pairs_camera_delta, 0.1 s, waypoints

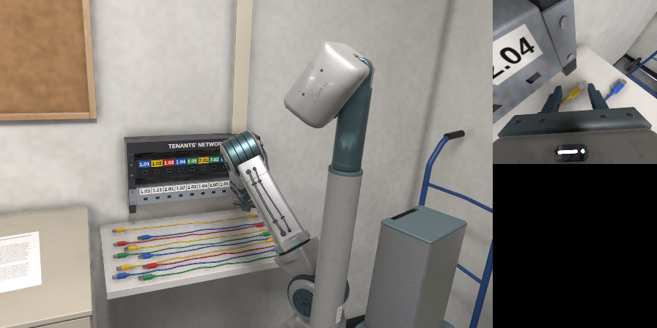R 22 179 1520, 17 48 86, 96 13 -26, 50. Base. Camera 660, 5 -95 -30

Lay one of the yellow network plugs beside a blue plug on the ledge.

position x=+3 y=+13 z=+11 | base forward=+0 left=+0 turn_left=+0.0
